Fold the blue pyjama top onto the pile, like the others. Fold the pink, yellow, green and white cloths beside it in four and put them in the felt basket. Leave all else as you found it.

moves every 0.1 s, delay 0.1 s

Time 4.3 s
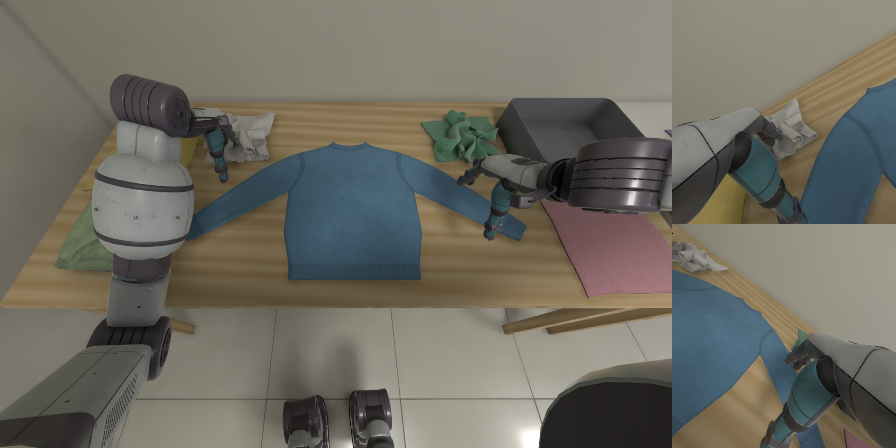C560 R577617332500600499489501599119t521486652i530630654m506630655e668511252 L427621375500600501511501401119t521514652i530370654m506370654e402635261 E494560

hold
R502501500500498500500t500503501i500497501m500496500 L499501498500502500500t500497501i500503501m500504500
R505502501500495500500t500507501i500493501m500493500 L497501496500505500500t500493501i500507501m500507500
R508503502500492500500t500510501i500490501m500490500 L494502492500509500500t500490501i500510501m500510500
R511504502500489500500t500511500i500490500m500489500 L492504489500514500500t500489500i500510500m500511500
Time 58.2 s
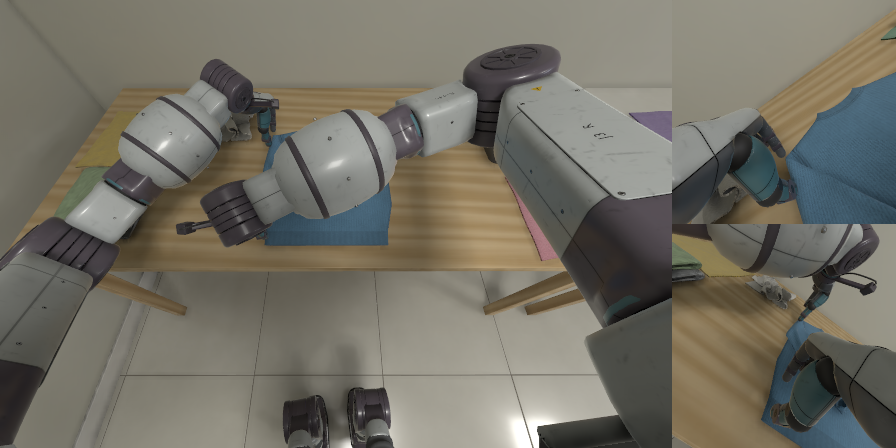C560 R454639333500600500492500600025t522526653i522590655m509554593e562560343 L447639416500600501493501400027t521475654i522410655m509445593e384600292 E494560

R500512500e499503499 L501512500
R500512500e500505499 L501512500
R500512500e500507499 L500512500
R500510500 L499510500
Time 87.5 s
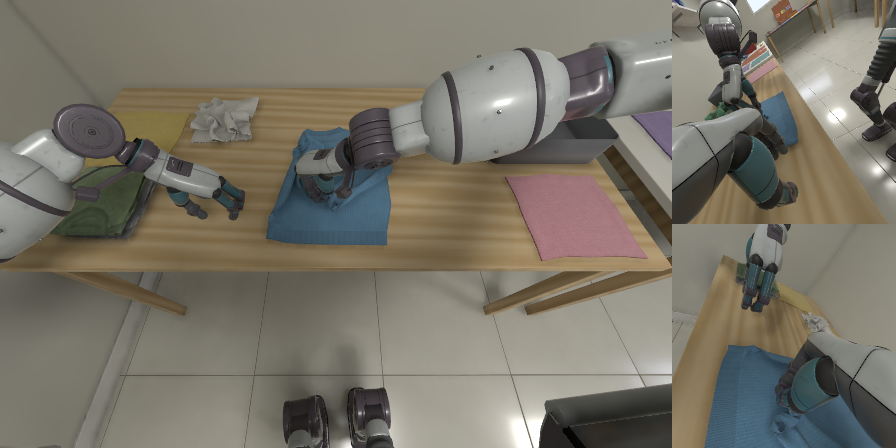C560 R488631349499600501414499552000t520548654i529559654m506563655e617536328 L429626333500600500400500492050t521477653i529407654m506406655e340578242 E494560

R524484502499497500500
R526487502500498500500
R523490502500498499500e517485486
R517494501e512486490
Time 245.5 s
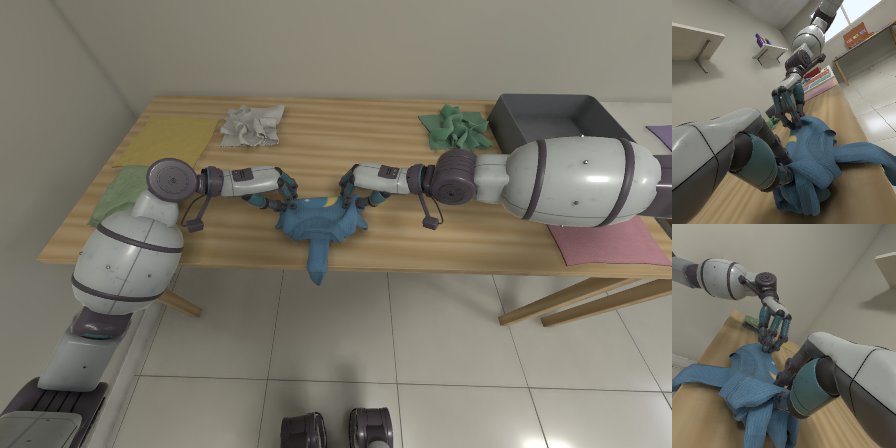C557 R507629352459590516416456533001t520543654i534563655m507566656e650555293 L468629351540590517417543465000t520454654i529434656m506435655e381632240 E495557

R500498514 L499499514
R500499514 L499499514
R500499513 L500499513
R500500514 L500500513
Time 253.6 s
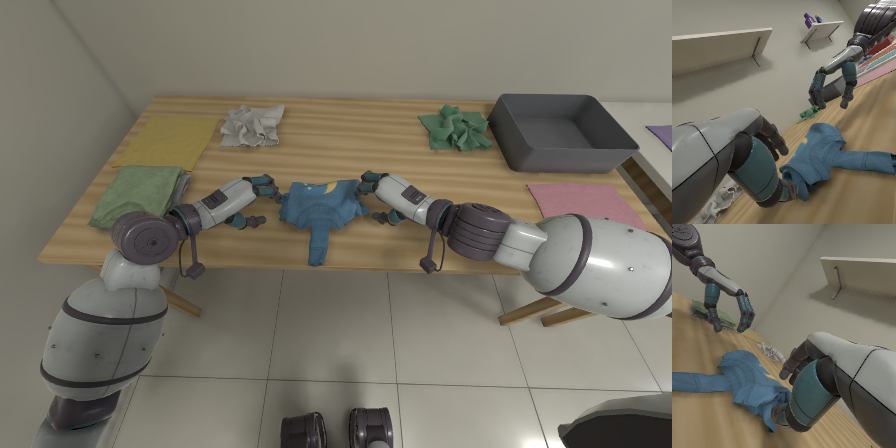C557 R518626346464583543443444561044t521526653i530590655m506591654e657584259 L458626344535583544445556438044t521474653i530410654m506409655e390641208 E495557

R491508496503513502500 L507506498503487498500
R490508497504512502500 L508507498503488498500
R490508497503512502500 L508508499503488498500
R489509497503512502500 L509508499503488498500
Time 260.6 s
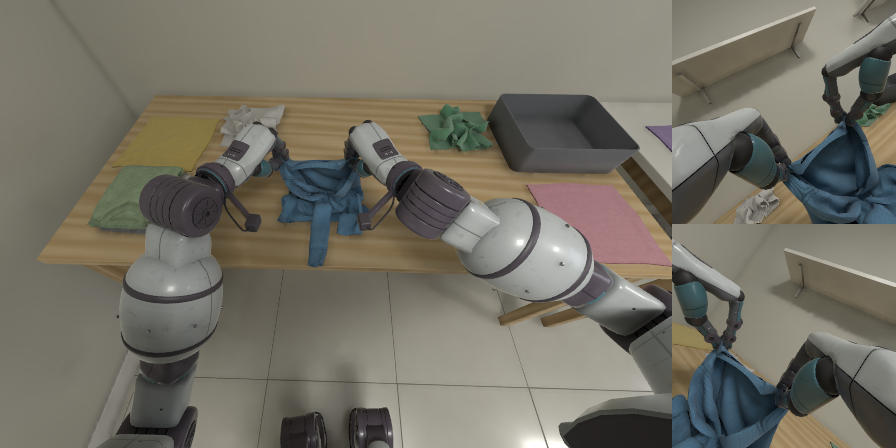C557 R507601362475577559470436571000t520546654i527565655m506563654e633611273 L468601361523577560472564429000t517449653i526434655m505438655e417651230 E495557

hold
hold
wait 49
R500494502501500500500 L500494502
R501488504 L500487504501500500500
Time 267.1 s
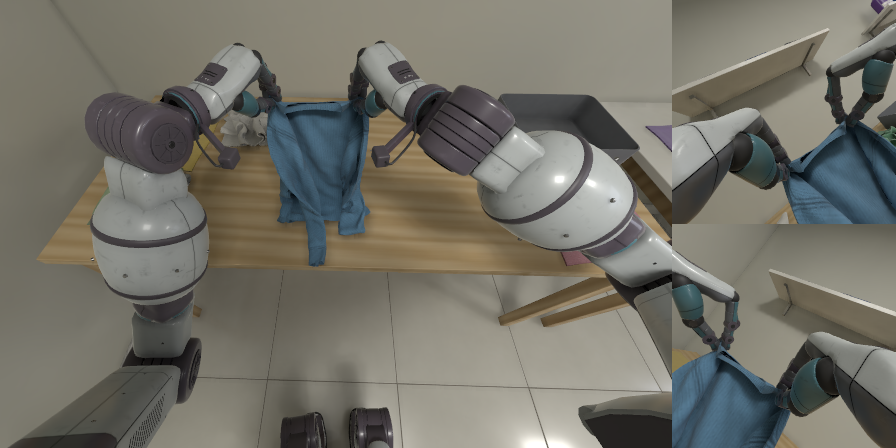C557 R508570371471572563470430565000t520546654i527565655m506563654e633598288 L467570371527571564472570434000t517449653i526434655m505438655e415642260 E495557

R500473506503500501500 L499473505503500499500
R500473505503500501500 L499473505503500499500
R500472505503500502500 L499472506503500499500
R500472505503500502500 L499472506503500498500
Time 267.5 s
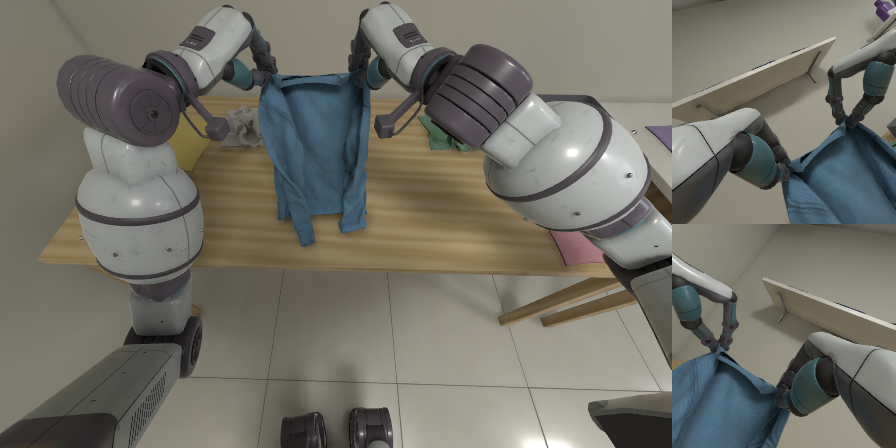C557 R508558374470568566471427562000t520546654i527565655m506563654e631594294 L467558374529569567473573437000t517449653i526434655m505438655e415637270 E495557

R500472505503500501500e498488512 L499472505504500498500e505490521
R500472505503500501500e499488512 L499472504504500499500
R500472504503500502500e497489511 L500472504503500499500
R500472504504500502500 L500472504503500499500
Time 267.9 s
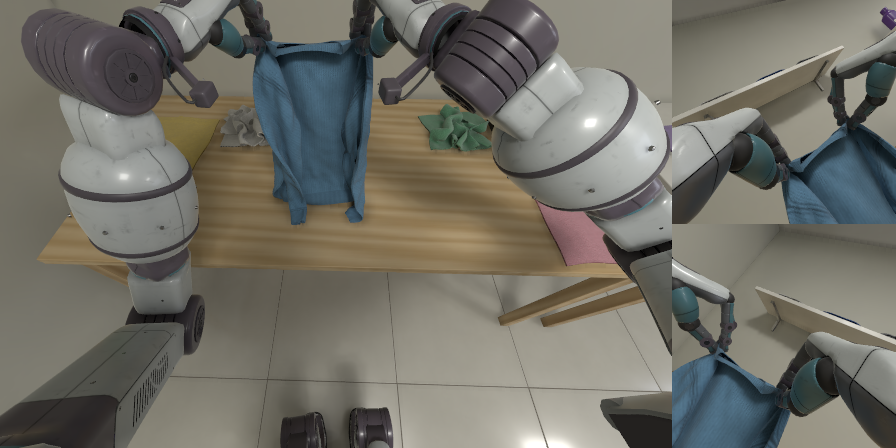C557 R508546377468565569473424559000t520546654i527565655m506563654e630590299 L467546376530565570474576441000t517449653i526434655m505438655e416632279 E495557

R500472504504500501500 L499472504504500498500
R500471504503500501500 L499472504504500498500
R500472504503500501500 L499472504503500499500
R500473503503500502500 L499473503503500499500
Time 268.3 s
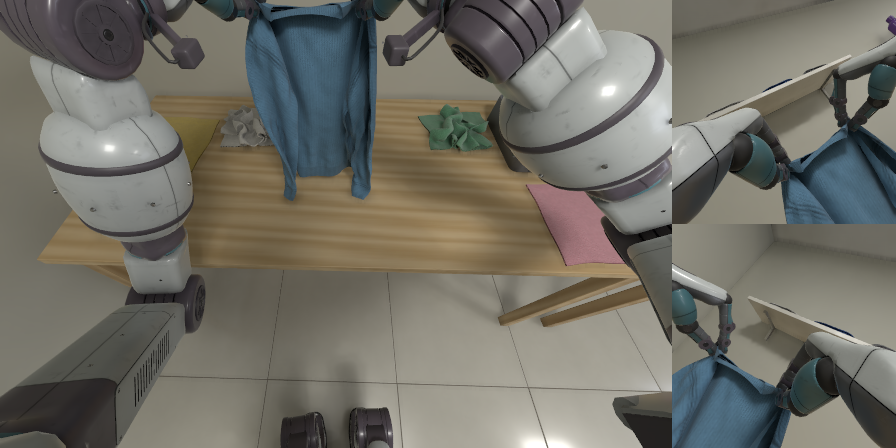C557 R508534378467561572475421555000t520546654i527565655m506563654e627586304 L467534378532561573476579444000t517449653i526434655m506438655e417626287 E495557

R501477502503500502500 L500477502503500499500
R501484501e500491506 L500484502e492490509
R500491500 L500492501e491494504
R500497500501500500500 L499496500501500499500e495498500
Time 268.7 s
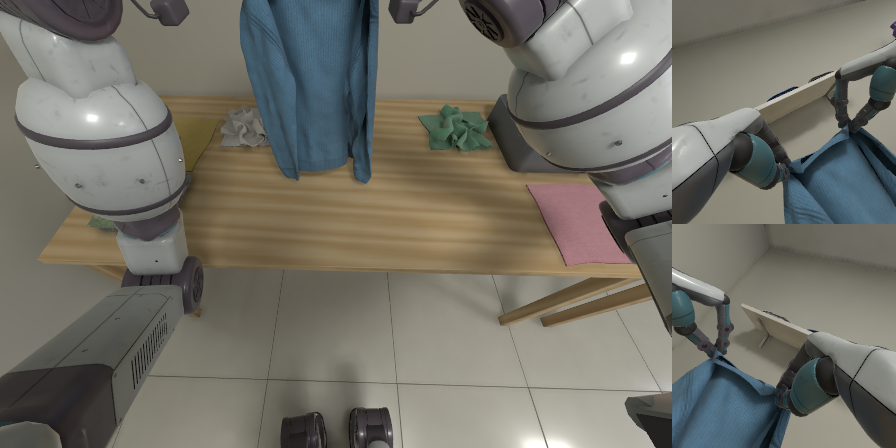C557 R508525380466558574476418553000t520546654i527565655m506563654e626582308 L467525379532558575477581447000t517449653i526434655m506438655e415620294 E495557

R500500500 Le499501499
hold
L500500500
hold
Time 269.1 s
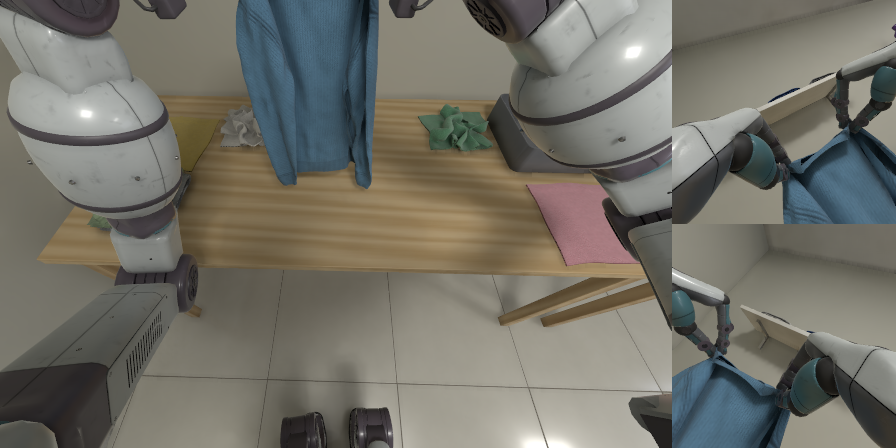C557 R508524380466557574476418552000t520546654i527565655m506563654e626581308 L467523379533557575477582447000t517449653i526434655m506438655e414619294 E495557

hold
hold
hold
hold
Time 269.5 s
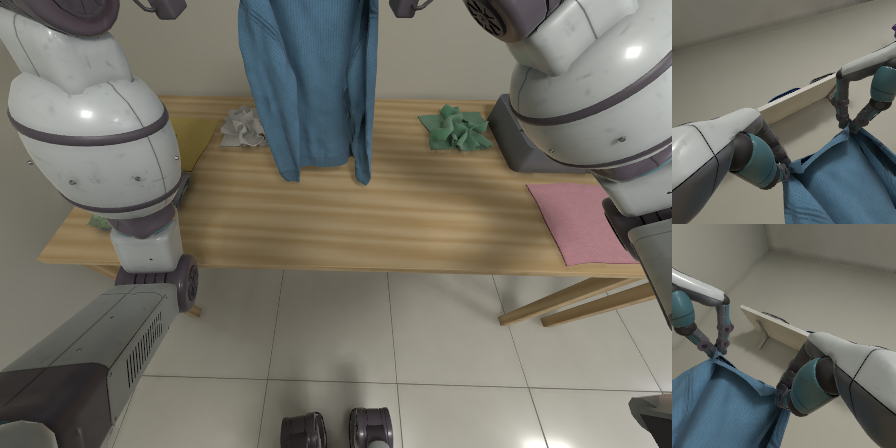C557 R508524380466557575476418552000t520546654i527565655m506563654e626581308 L467524379533557575477582447000t517449653i526434655m506438655e414619294 E495557

hold
hold
hold
hold
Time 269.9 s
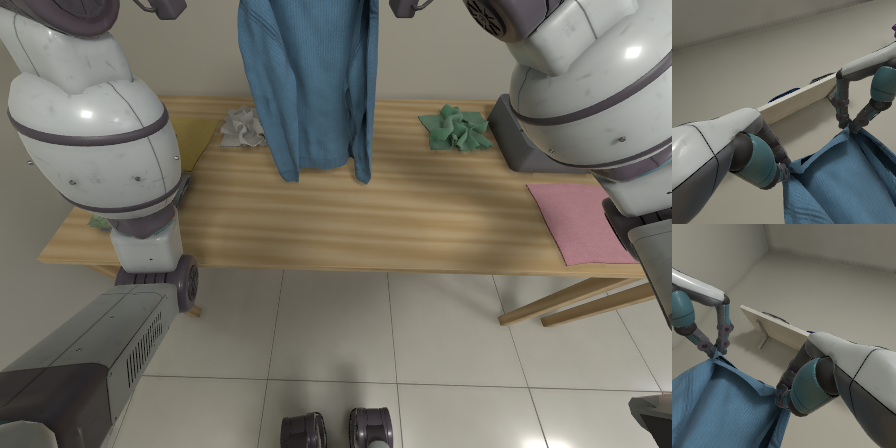C557 R508524380466557575476418552000t520546654i527565655m506563654e626581308 L467524379533557575477582447000t517449653i526434655m506438655e414620294 E495557

hold
hold
hold
hold
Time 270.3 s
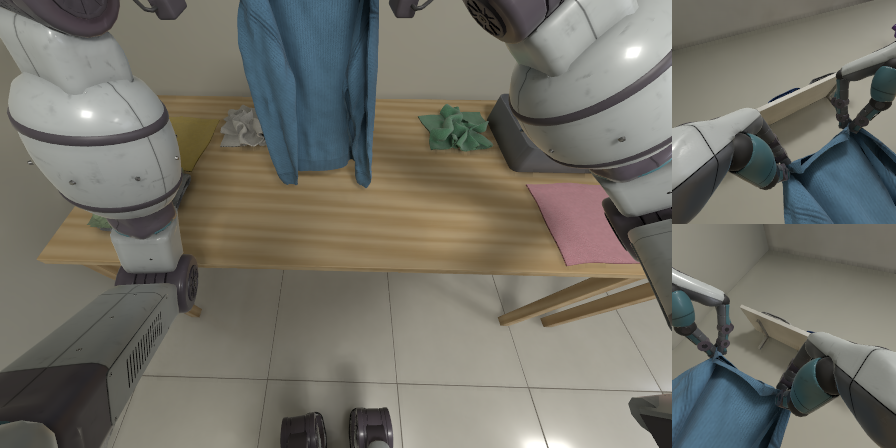C557 R508524380466557575476418552000t520546654i527565655m506563654e626581308 L467524379533557575477582447000t517449653i526434655m506438655e414620294 E495557

hold
hold
hold
hold
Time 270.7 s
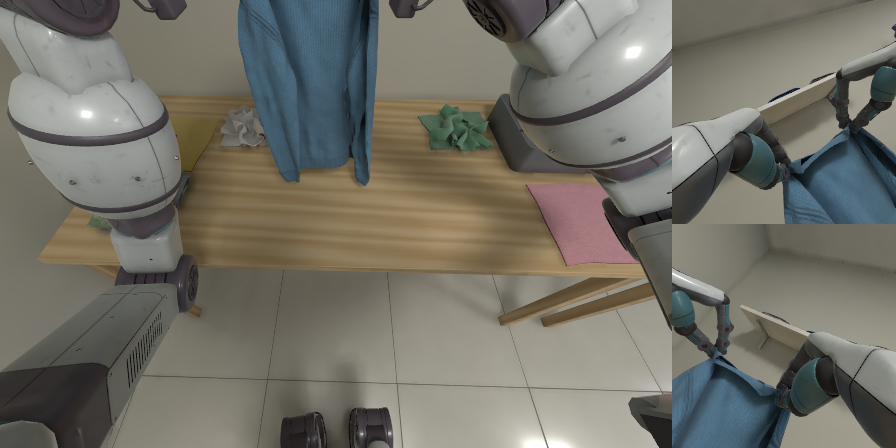C557 R508524380466557575476418552000t520546654i527565655m506563654e626581308 L467524379533557575477582447000t517449653i526434655m506438655e414620294 E495557

hold
hold
hold
hold
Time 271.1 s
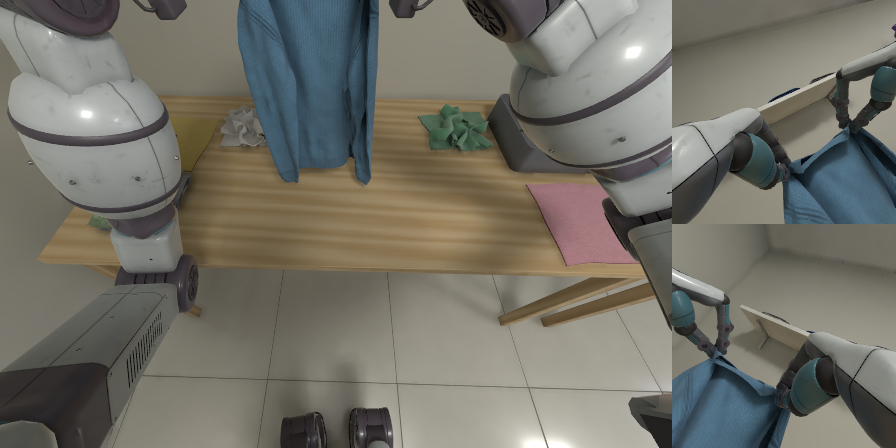C557 R508524380466557575476418552000t520546654i527565655m506563654e626581308 L467524379533557575477582447000t517449653i526434655m506438655e414620294 E495557

hold
hold
hold
hold
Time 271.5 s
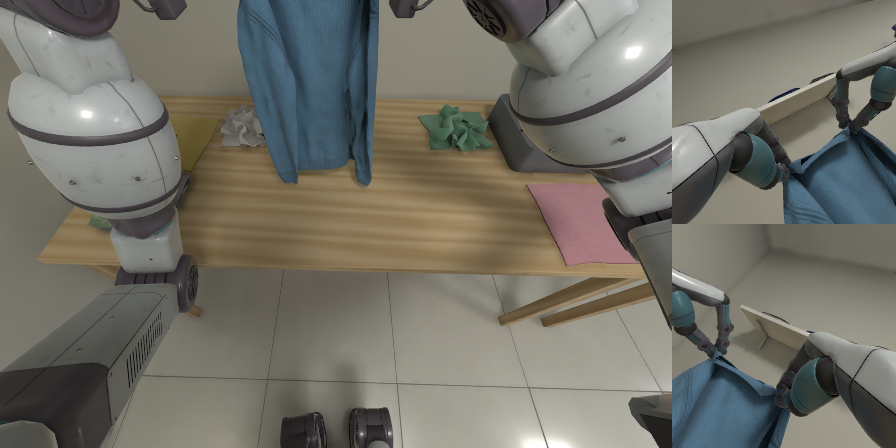C557 R508524380466557575476418552000t520546654i527565655m506563654e626581308 L467524379533557575477582447000t517449653i526434655m506438655e414620294 E495557

hold
hold
hold
hold
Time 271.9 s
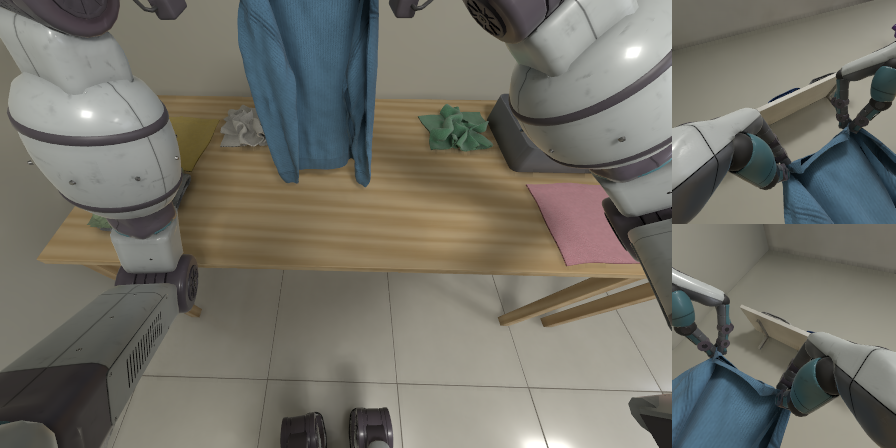C557 R508524380466557575476418552000t520546654i527565655m506563654e626581308 L467524379533557575477582447000t517449653i526434655m506438655e414620294 E495557

hold
hold
hold
hold
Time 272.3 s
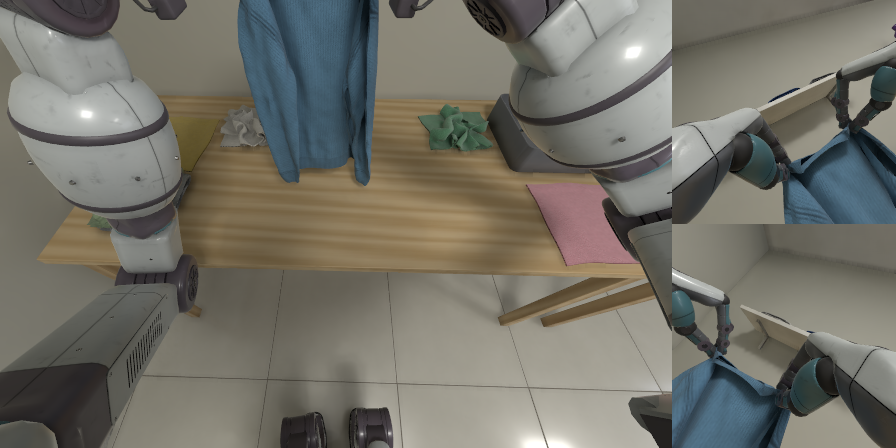C557 R508524380466557575476418552000t520546654i527565655m506563654e626581308 L467524379533557575477582447000t517449653i526434655m506438655e414620294 E495557

hold
hold
hold
hold
hold
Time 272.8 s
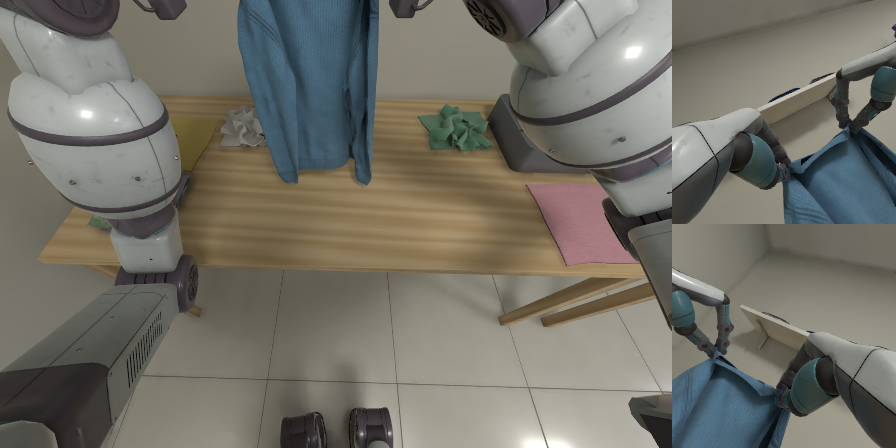C557 R508524380466557575476418552000t520546654i527565655m506563654e626581308 L467524379533557575477582447000t517449653i526434655m506438655e414620294 E495557

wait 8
B492500500
B477500500
B461500500
B451500500
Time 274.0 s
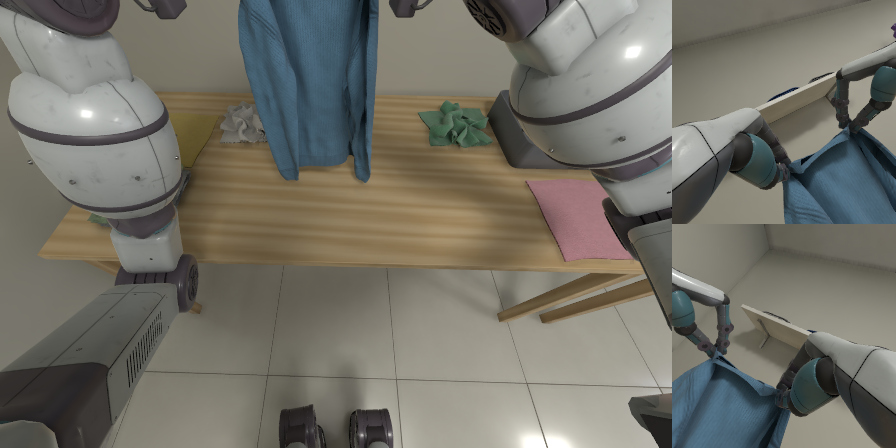C558 R508525380466558574476418553000t520546654i527565655m506563654e626581308 L467525379533558575477581447000t517449653i526434655m506438655e414619293 E495557

B447500500
B452500500
B463500501
B480500501
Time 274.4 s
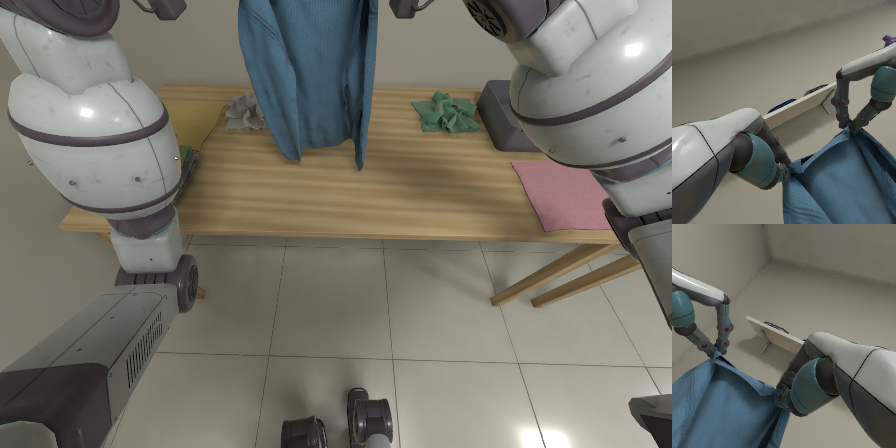C557 R508523380466557575476418552000t520546654i527565655m506563654e626582312 L467523379533557575477582448000t517449653i526434655m506438655e414620298 E495557

hold
hold
hold
hold
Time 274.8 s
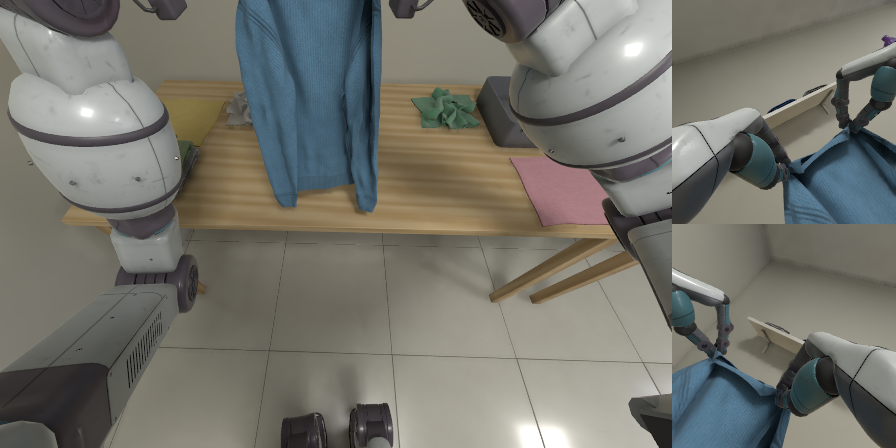C557 R508524380466557574476418552000t520546654i527565655m506563654e626581307 L467524379533557575477582447000t517449653i526434655m506438655e414619293 E495557

hold
hold
hold
hold
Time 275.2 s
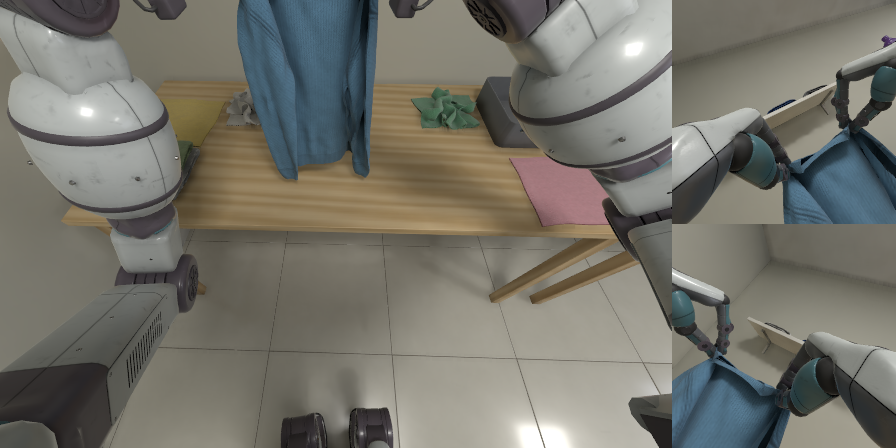C557 R508524380466557575476418552000t520546654i527565655m506563654e626582309 L467523379533557575477582447000t517449653i526434655m506438655e414620294 E495557

hold
hold
hold
hold
